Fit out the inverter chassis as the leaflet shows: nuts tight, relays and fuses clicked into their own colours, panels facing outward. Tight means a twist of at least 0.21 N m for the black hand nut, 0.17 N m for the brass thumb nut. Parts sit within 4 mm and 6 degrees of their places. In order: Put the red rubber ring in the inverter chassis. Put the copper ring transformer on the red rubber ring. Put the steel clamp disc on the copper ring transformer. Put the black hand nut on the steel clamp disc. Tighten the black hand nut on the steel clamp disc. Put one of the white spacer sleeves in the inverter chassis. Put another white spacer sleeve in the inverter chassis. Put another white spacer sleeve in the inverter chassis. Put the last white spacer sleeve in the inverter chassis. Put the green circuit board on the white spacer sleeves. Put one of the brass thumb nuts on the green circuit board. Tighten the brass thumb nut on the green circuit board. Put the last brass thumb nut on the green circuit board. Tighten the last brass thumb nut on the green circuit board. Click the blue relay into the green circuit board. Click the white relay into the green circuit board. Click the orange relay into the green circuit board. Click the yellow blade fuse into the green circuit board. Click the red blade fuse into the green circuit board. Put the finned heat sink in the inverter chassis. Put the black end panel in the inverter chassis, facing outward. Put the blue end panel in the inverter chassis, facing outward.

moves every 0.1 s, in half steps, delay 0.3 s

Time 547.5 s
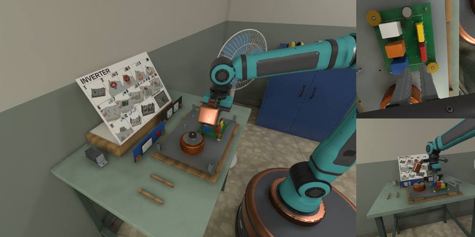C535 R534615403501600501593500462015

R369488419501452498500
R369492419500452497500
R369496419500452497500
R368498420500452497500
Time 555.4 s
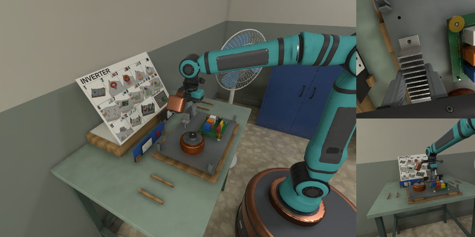C535 R513621429500600500587500451031

R503504500
R503508500
R503508500
R503510500
R503510500
R503510500
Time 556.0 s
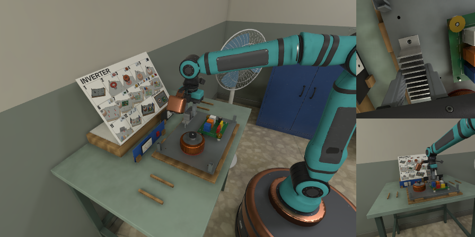C535 R513622429500600500587500451031

R503510500
R503510500
R503510500
R503510500
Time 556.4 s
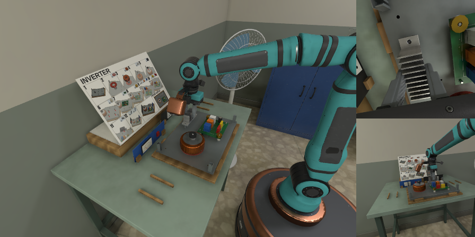C535 R513625429500600500587500451031

R503512500
R503510500
R503508500
hold
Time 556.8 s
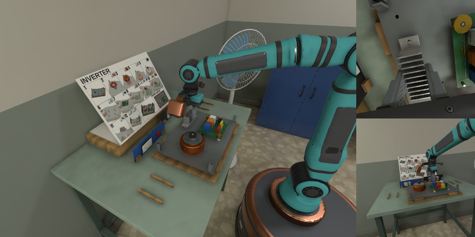C535 R513627429500600500587500451031

hold
hold
R503500500500500500515
R503500500500500500507
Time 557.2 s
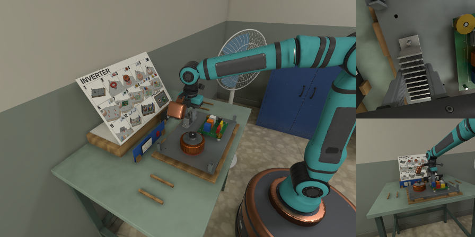C535 R513628429500600500587500451031

hold
hold
hold
hold
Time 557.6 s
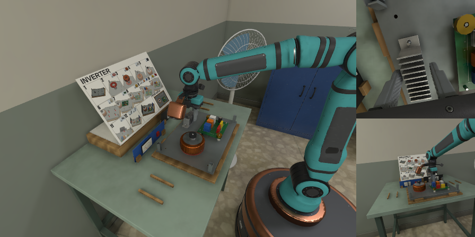C535 R513629429500600500587500451038

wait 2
R503478500
R502458501
R498442506
R490440518
R465446549
R442458582
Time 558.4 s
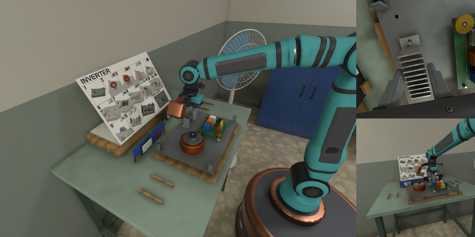C535 R513625429500600500587500451038

R422474609
R414488618500498500483
R422500609
R436510590
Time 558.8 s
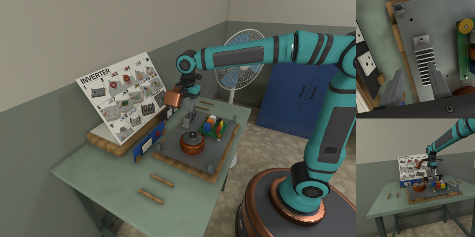C535 R507617438500600500587500451038

R458524561502500501500
R478536534
R493542515
R500540506
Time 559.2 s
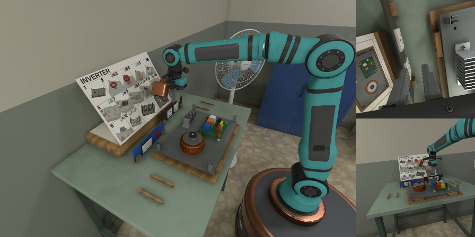C535 R494617455500600500587499452021

R502534501
R502528501
hold
R503506500
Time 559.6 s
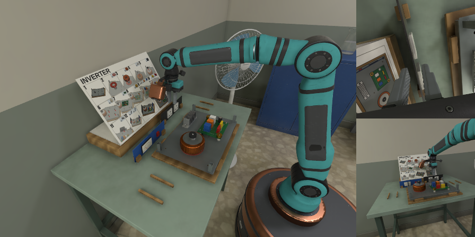C535 R492624458500600500587500451021

hold
hold
hold
R503498500500500500479
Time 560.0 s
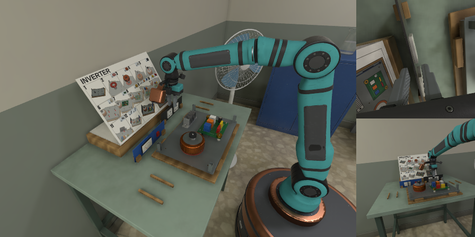C535 R491627458500600500587500451021

hold
hold
hold
hold
hold
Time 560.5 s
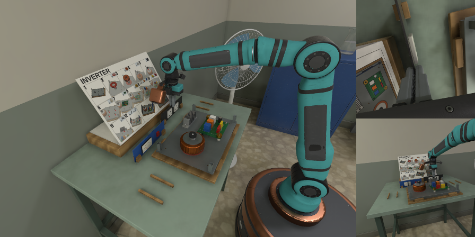C535 R491627458500600500587500451003

R503478500
R504456498
R505430491500504500500
R507416480500510500500
R509410450500524500500
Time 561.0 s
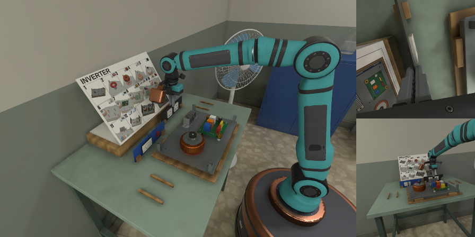C535 R491625458500600500587500451002

R511412420500540500500
R513420393500552500500
R518432381500560500500
R519444374499562502500
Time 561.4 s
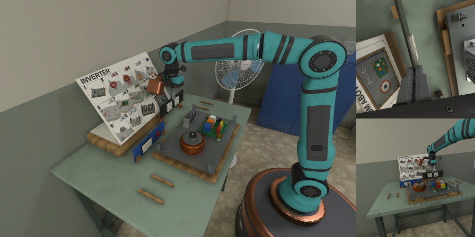C535 R492612452500600500581500442002

R520452372499564502500
R519458371499564502500
R519464371500564500500
R519468368500564500500
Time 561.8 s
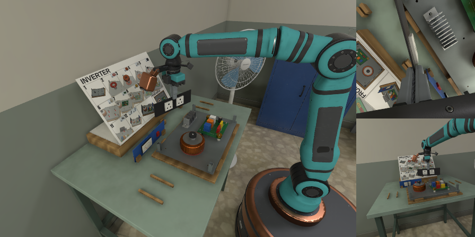C535 R495602431500600501556500417002

R519474368500564500500
R521480368499566502500
R520486369499566502500
R520494369499566502500
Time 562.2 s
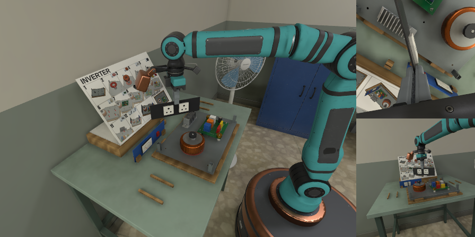C535 R498597409501600501521501402002

R519502368499566502500
R519514374498562499500
R518526384498558499500
R514538407498546499500
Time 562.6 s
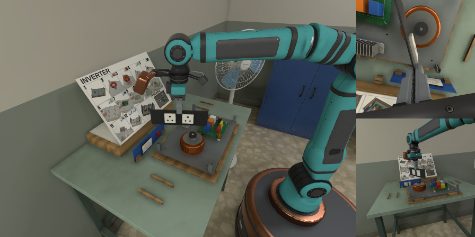C535 R501596388500600501483501402002

R512548431499534502500
R507544458499520502500
R507536480
R505520491500504500500
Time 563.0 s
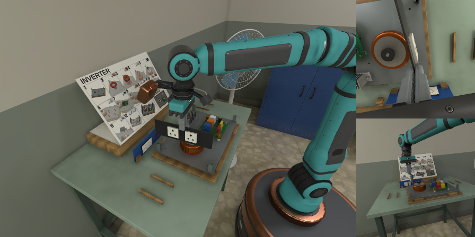C535 R503602371501600500455501411002

hold
hold
hold
hold
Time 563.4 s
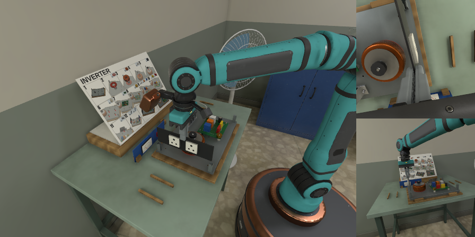C535 R504607368501600500451500413002

R501500498
R501502498
R501506498
R503508500
R503510500
R503510500
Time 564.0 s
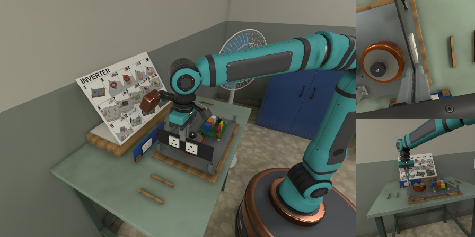C535 R504608368501600500451500413002

R503510500
R503510500
R503512500
R503512500
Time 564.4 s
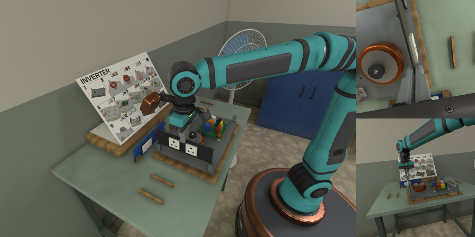C535 R503610368501600500451500413002

R503510500
R503510500
R503510500
R503510500
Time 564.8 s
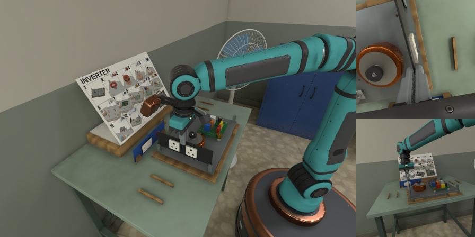C535 R504613368501600500451500413002

R503510500
R503512500
R503512500
R503510500
